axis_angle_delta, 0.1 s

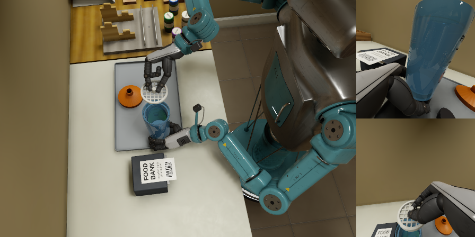R 556 8 299, 29 67 -68, 92 -39 0, 1, tips 15 35 124, 16 57 125, 6 45 63. L 557 34 32, 52 -63 -57, -78 -63 0, 66, tips 16 -7 124, 21 -87 125, 5 -89 126. Base. Camera 563 512 1119, -7 -43 -90, -99 15 0

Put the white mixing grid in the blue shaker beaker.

right position: 0.3 2.1 -4.5; rotation: 0.00 0.01 -1.00 2.8; gripper: 0.0; thumb: 0.1 1.3 -0.5; index: 0.2 -1.2 -0.5; middle: 0.0 0.0 0.0
left position: 0.0 0.0 -0.2; rotation: -0.59 0.81 -0.07 0.3; gripper: 5.2; thumb: 0.4 -4.4 -1.0; index: -0.1 2.9 -0.4; middle: -0.1 1.5 -0.2
